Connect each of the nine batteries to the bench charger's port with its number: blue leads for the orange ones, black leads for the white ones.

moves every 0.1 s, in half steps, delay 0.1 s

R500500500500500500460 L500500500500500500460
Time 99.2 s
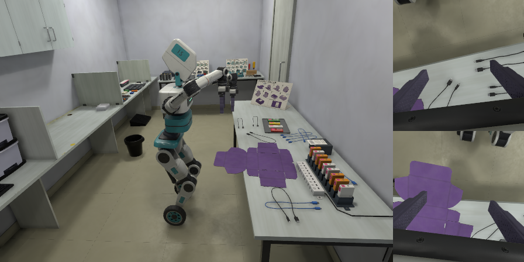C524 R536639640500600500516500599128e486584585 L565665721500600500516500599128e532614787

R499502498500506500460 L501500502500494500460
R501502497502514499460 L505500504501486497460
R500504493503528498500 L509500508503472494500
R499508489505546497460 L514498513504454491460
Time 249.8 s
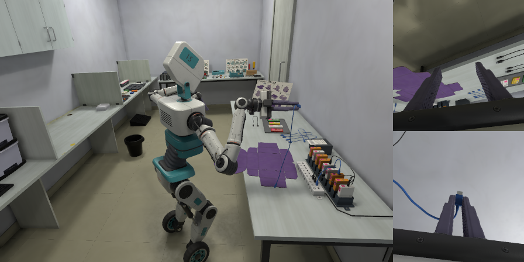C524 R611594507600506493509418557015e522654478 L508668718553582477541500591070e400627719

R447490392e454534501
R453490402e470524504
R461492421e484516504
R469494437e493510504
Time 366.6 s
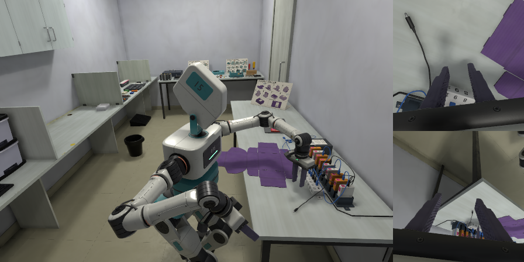C524 R535668399551582526454500589070e433643390 L622702502497600500455499589049e594634571

L463508399456480564500
L469504414460484555500
L478502434467488542500
L487502457477492529500
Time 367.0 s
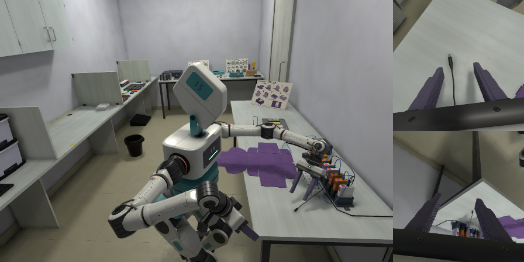C524 R535668399551582526454500589070e432643390 L613703480454582468442500582061e594648557

L494502478488496516500
L498500492496498505500
hold
hold
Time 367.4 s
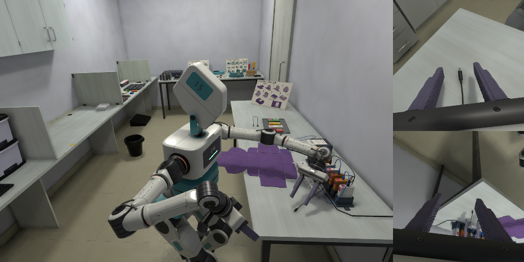C524 R535668399551582527454500589070e432643390 L611703473444571457439500579061e593653553

hold
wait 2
L501502502
hold
hold
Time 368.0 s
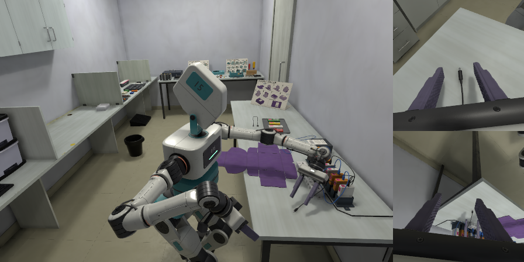C524 R535668399551582527454500589070e432643390 L611704474444571457439500579061e593653553

hold
L499508498500500500462
L496518498
L493530495
L494538494
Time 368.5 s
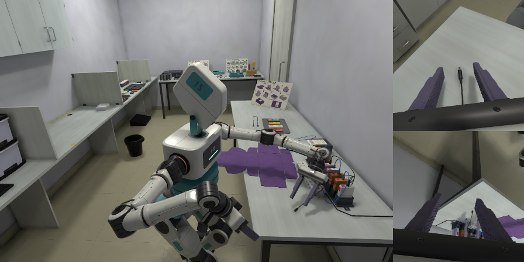C524 R535668399551582527454500589070e432643390 L611706473444571457439500579040e593655553

L494540494
L495536496
L499528498
L500520500
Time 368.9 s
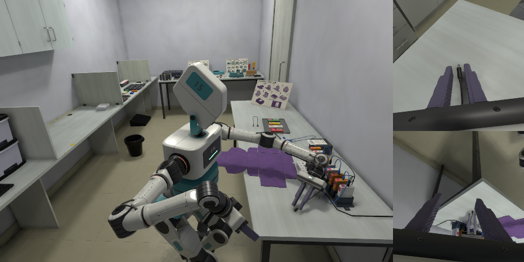C524 R535668399551582527454500589070e432643390 L610714472444571457439500579023e592658552

L500510500
hold
hold
L500504500502500499476
hold
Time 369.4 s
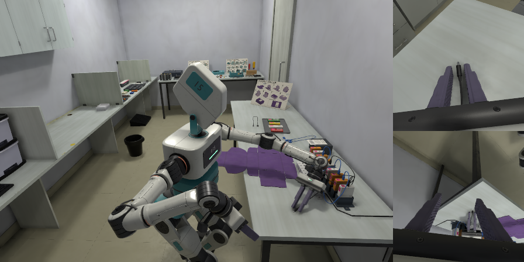C524 R535668399551582527454500589070e432643390 L610716472444571457439500579023e592659551

hold
L500504500500500500500
hold
hold
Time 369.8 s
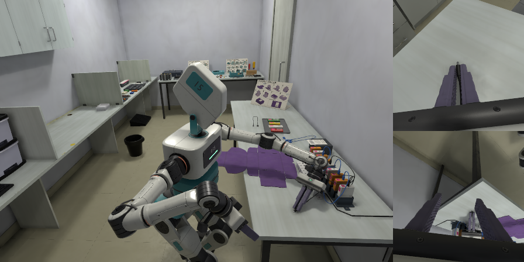C524 R535668399551582527454500589070e432643390 L610716472444571457439500579009e592659551

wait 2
L498492501
L500480500
L503454501500500496500
L505434504499502487500
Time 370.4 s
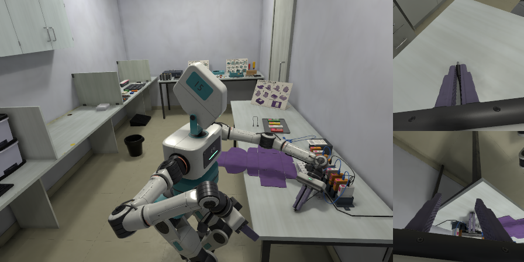C524 R535668399551582527454500589070e432643390 L610713472445572457439500579009e593657553

L513414511498506473500e513434548
L522400518498510460500e510422554
L531392526500512444500
L540394534503516434500
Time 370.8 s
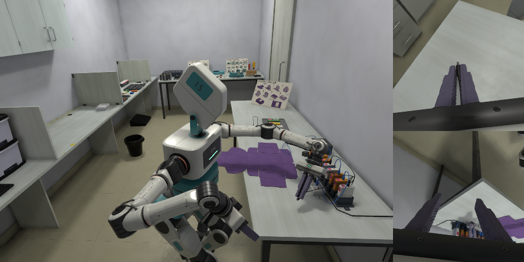C524 R535668399551582527454500589070e433643390 L613693475462583459446516582009e595641565

L553406548508520429500
L564422563514520428500
L577442578519520429500
L587456591523520432500
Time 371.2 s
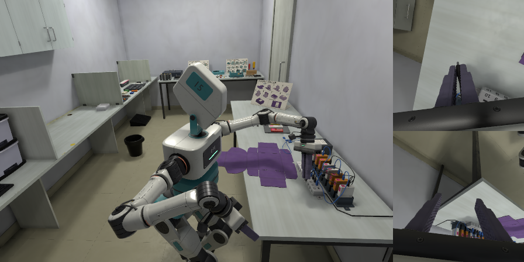C524 R535668399551582527454500589070e433643390 L626674487507595468472532590009e592626577

L593464599528520433500
L595466602534520434500e481478559
L594472596533516442500
L592482584531512450500
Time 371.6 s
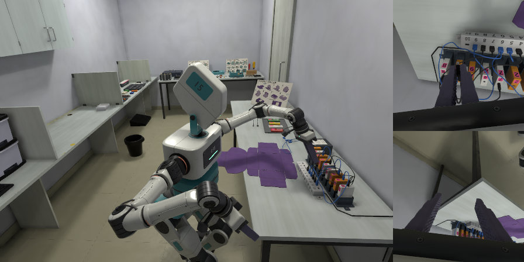C524 R535668399551582527454500589070e433643390 L644667506545587482498521598009e589623588

L593506562525508463500
L594530539517504477500
L585548516507502489500
L573554499
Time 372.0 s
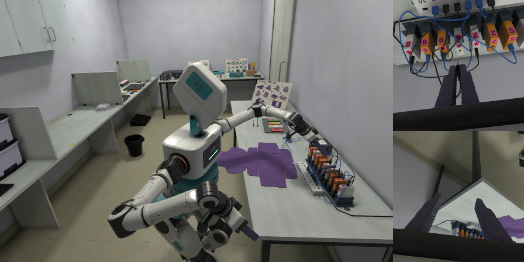C524 R535668399551582527454500589070e432643390 L664668521567574494508501600009e588625593

L553542495
L532528496
L514514497
L503506498
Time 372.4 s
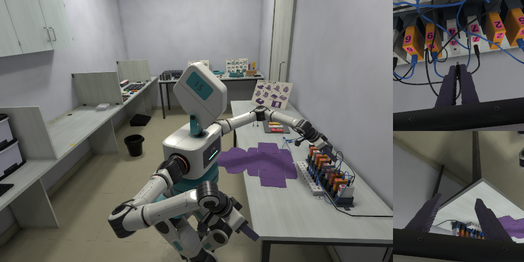C524 R535668399551582527454500589070e432642390 L676676521569573494509500600009e590630589

hold
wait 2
L500508500
L499516498
L499526498502498499500
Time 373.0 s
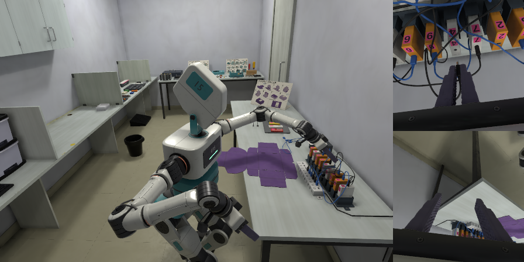C524 R535668399551582527454500589070e432642390 L677678520569573494508500600009e591630588

L501532497
L500528496
L499518498
L497514499
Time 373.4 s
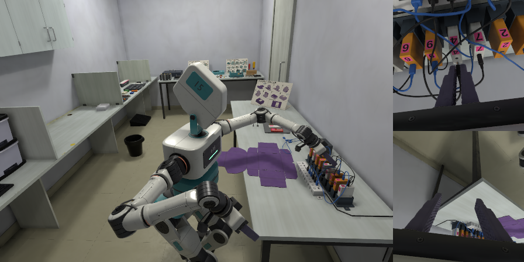C524 R535668399551582527454500589070e432642390 L677684520569572495507500600009e591632588

L500514500
L500516500
L500522500
L500530500
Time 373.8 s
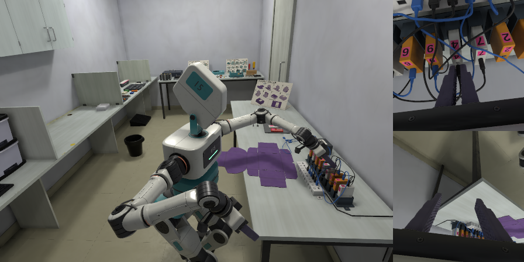C524 R535668399551582527454500589070e432642390 L677686520570572495508500600009e592634588

L501536502
L502540503
L501536502500500504500
L499524503
